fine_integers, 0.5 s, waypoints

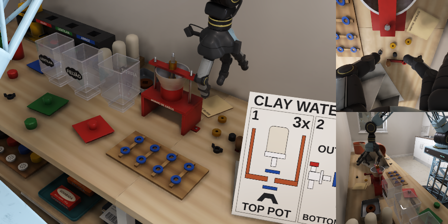R 786 0 181, 3 1 -100, 100 3 3, 54, tips 0 -40 176, 30 123 159, 0 37 178, -30 124 157. Camera 22 -457 728, 63 51 -59, 64 -76 2
78613,18,18076,21754,22453,370,5434,0,-4032,17564,3034,12284,15872,0,3731,17792,-3034,12420,15687

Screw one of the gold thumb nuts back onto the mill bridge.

86436,59,6434,22266,22226,-71,5419,0,-4018,17563,3034,12482,15684,0,3697,17775,-3034,12366,15750
